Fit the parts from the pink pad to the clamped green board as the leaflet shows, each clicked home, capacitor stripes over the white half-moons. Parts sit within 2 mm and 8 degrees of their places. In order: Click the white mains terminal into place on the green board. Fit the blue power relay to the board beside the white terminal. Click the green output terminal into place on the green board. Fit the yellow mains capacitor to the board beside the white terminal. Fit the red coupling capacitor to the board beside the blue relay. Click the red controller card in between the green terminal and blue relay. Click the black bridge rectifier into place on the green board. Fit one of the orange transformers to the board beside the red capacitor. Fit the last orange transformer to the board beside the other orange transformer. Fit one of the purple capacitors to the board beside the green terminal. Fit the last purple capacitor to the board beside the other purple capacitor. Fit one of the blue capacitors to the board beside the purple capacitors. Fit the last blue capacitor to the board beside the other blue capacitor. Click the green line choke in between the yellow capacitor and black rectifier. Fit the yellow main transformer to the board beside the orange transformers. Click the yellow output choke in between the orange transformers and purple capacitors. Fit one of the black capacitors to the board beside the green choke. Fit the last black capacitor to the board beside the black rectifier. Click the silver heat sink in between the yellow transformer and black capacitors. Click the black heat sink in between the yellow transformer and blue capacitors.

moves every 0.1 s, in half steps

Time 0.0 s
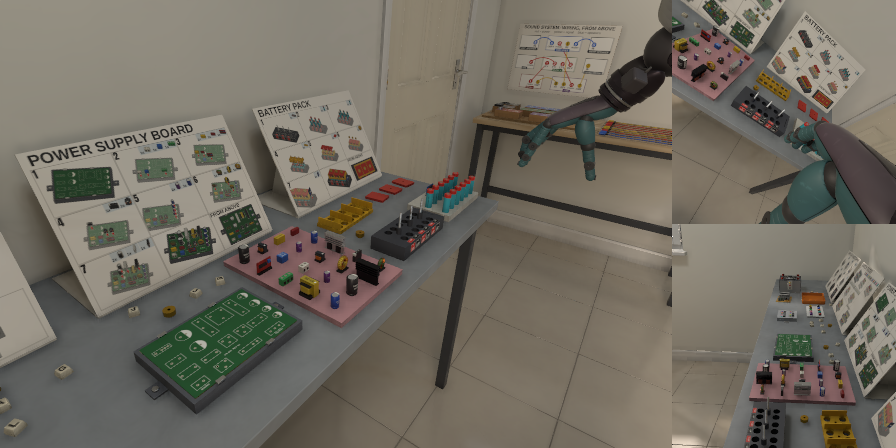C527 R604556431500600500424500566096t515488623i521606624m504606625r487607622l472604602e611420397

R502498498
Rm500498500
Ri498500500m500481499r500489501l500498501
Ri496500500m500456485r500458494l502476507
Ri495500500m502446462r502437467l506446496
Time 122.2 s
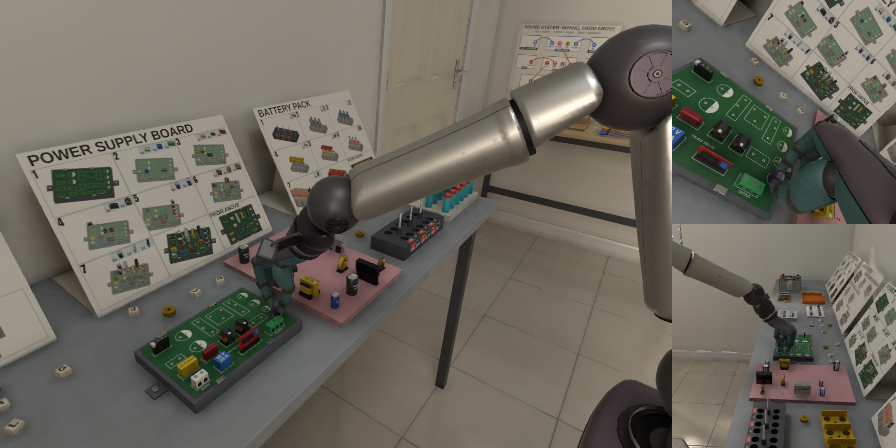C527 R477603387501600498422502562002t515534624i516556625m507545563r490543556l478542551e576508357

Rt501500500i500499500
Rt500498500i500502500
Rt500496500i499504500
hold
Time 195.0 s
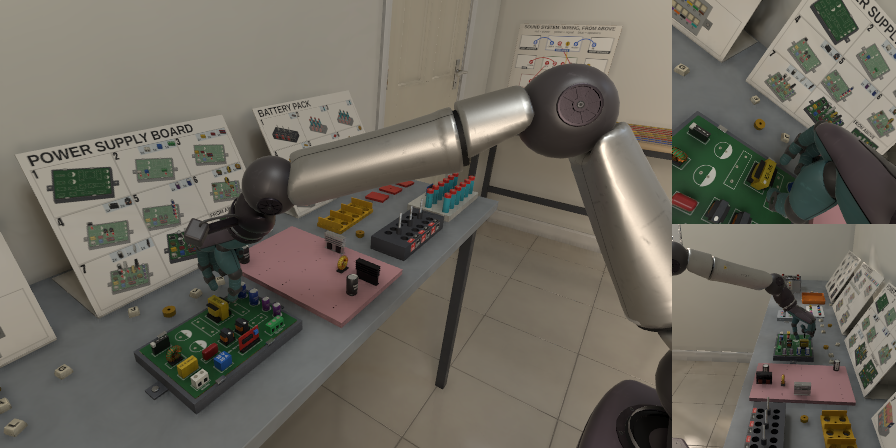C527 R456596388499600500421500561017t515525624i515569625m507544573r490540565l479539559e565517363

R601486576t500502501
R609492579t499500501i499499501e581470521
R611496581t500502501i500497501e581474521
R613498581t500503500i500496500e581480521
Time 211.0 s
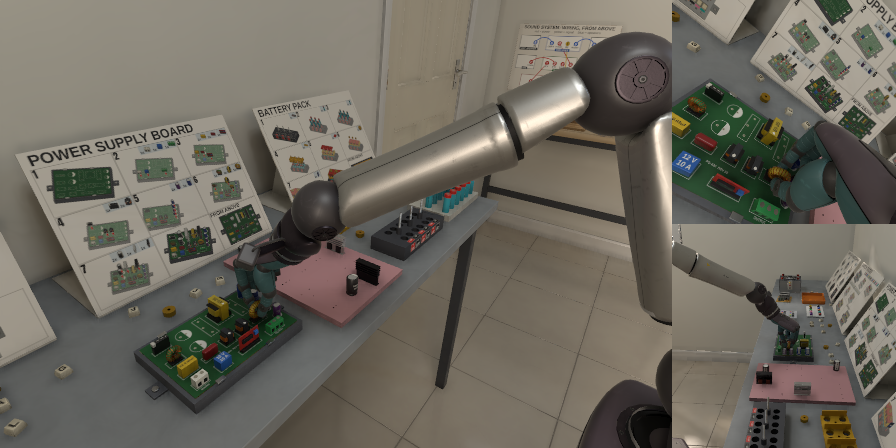C527 R469602384496600500422497562000t515536624i516557625m507545563r490542556l478542551e573510357

R500502502
R502504500
R502504500
hold
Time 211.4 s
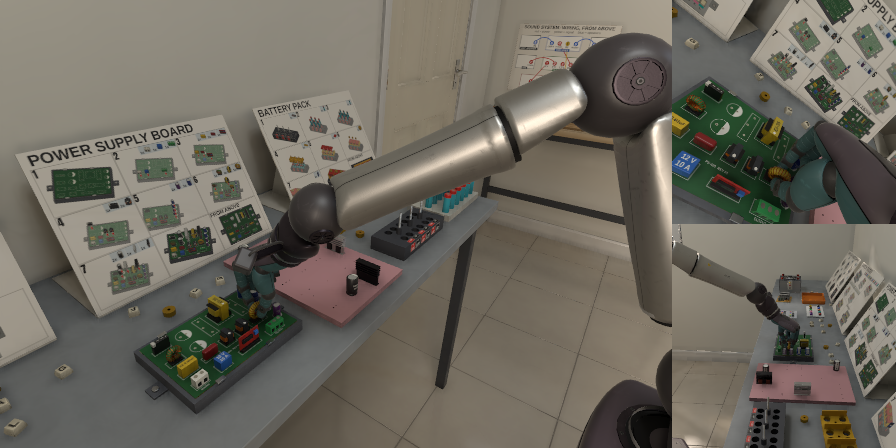C527 R469603384497600501422497563000t515536624i516556625m507545563r490542556l478542551e572510357

hold
hold
R502502500t503516494i503485494r500501500
R504506500t504525490i504477489l501500501
R504510500t504528488i505474487
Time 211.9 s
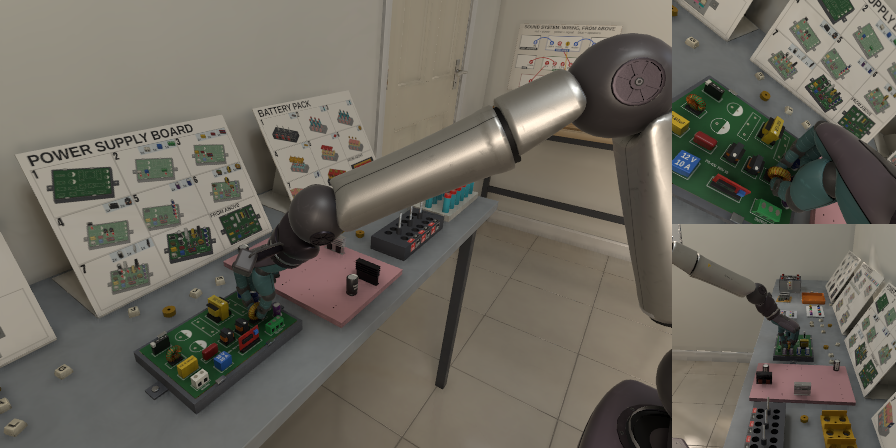C527 R469603384497600501422497563000t516536624i518556625m507545563r490543556l478542551e572510357

R504512500500502500500i504474487
R504516500
R506518500
hold
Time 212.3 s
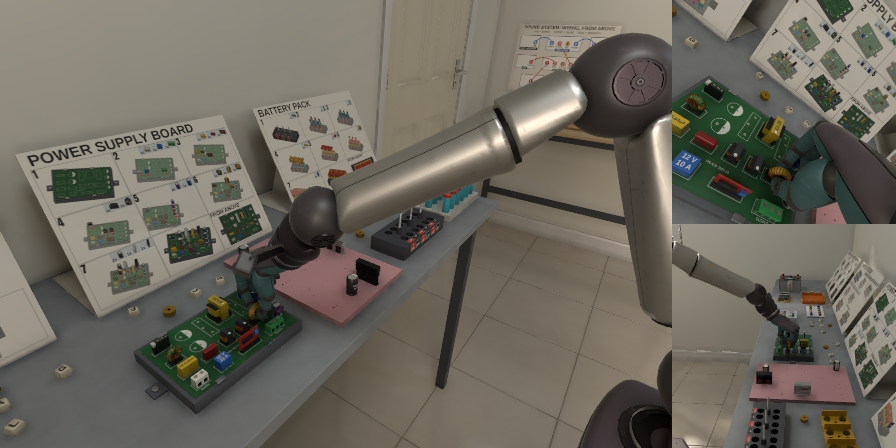C527 R469604383496600502422496563000t515537624i516556625m507545563r490543556l478542551e571510356

hold
hold
hold
R502506500t504521492i504480491e499504508
R502496502t501507498i501493498e502502508
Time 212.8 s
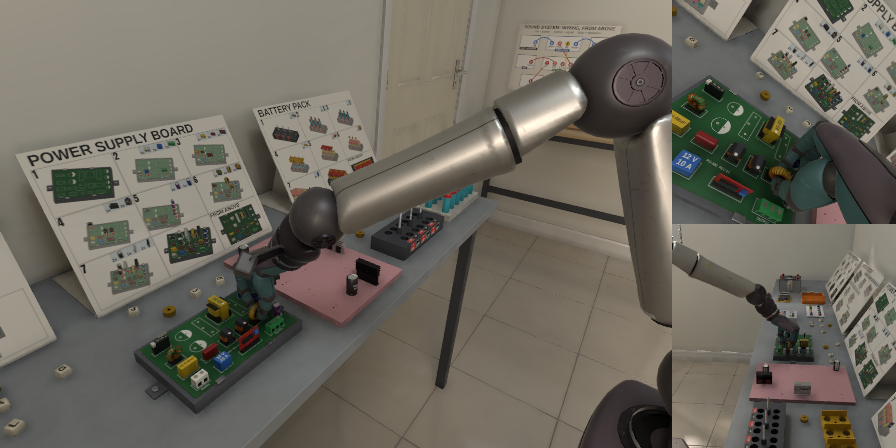C527 R469604383497600501422496563000t515537624i516556625m507545563r490543556l478542551e571510356

R502478502t500499500i500501500e508498505
R500458504e514494503
R495432520t500498500i500502500e519494509
R491418541t500497500i500504500e517500519
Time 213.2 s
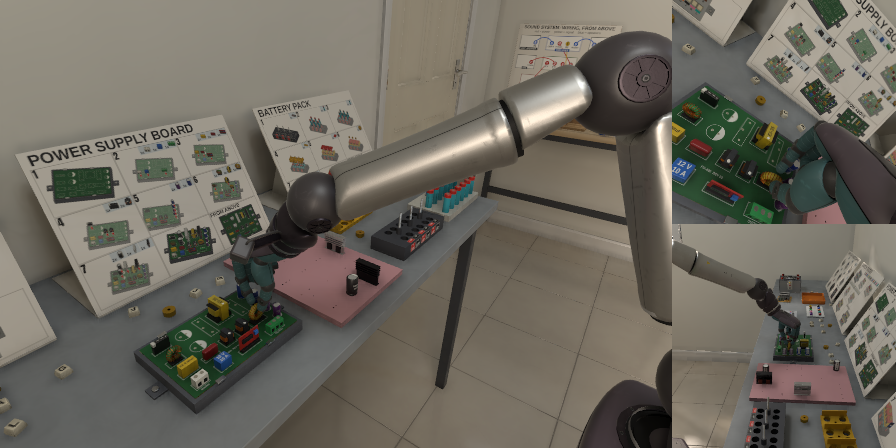C527 R469598385497600501423497563005t515532625i516558625m507545563r490543556l478542551e573510357

R479430575500500500500t500490499i499512500m500500502r500499502l500499501e503516540
R470452604500498498500t500491500m500499507r500498506l501497503
R466474622t500494500m500499505r500499504l501498505
R462486631498498498500l500499503
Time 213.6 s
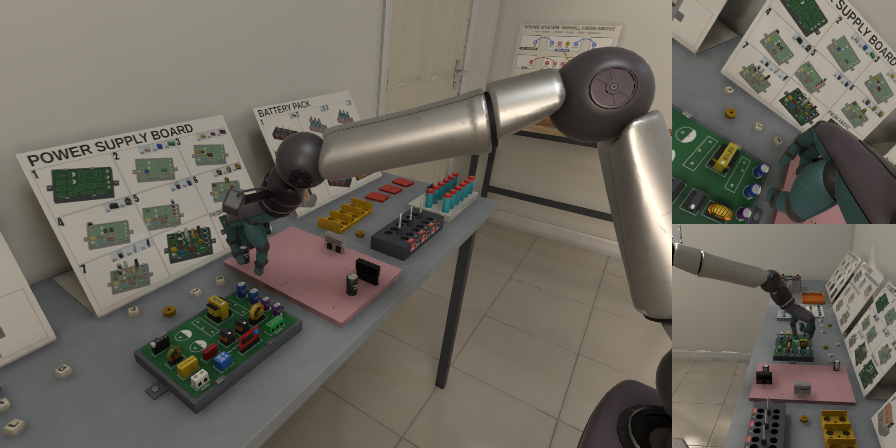C527 R464590401498600501422498563018t515524624i515570625m507544569r490541561l479539555e572514365

R462494635498498498500m500499504r500500502l500500502
R462502635l500500502
R464510633500496500500r500500502
R466520624m500500502r500500502l500500502
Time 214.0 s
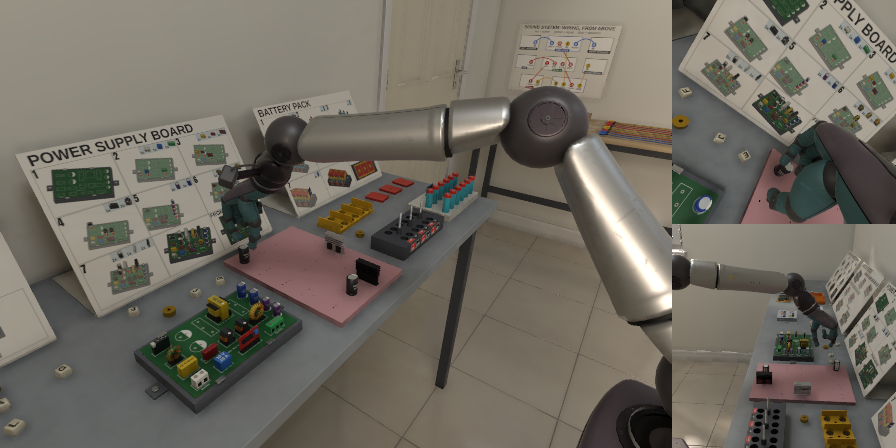C527 R457591421500600500421500561018t515524624i515570625m507542572r490541563l478539557e565525376

R474530598500498500500r500500502
R484538567m499501501l500500502
R492530535m499501501r500499501
Rr500499501l501500501
